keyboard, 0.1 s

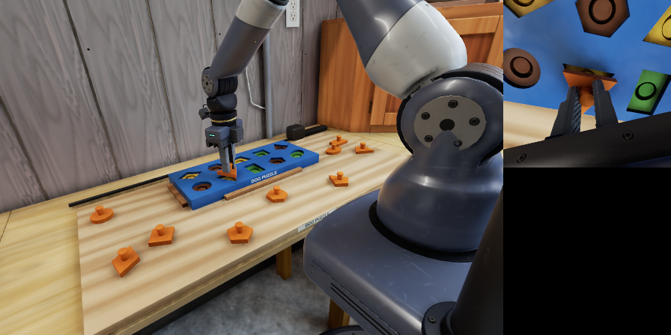R -82 292 642, 0 100 0, 47 0 88, 17. Base. Camera 372, -3 42 91, 100 6 0

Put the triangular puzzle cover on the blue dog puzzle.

> a1 f2 x3
